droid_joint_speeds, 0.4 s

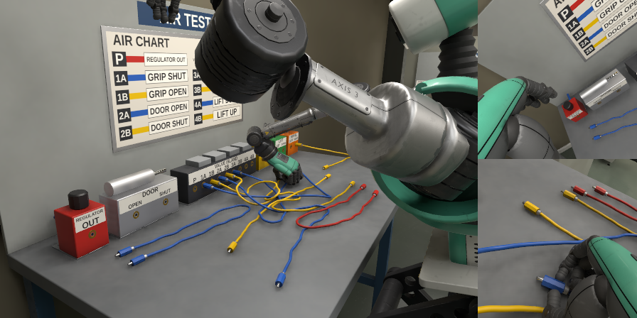R joints 104 27 -119 59 -81 108 23, 539 -323 -3, 10 -36 -93, -97 -22 -2, 4, tips 19 31 107, 18 57 108, 6 43 74, -10 40 66, -22 39 60. L joints 133 46 -61 85 84 -115 37, 470 239 487, 0 0 -100, -100 0 0, 96, tips 15 12 123, 21 -106 124, 4 -106 125, -13 -107 122, -28 -104 102. Torso joints 197. Base. Camera 37 737 404, 54 -80 -27, -83 -56 0

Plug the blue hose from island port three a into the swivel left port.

[0.01, -0.01, 0.00, 0.01, 0.00, 0.03, 0.01, 1.00, 0.007, 0.062, -0.039, 0.013, -0.056, -0.041, 0.000, 0.000, -0.012, 0.000, 0.000, -0.010, 0.003, 0.000, -0.010, 0.00, 0.00, 0.00, 0.00, 0.00, 0.00, 0.00, 0.00, 0.000, 0.000, 0.000, 0.000, 0.000, 0.000, 0.000, 0.000, 0.000, 0.000, 0.000, 0.000, 0.000, 0.000, 0.000, 0.000, 0.000, 0.000, 0.000]
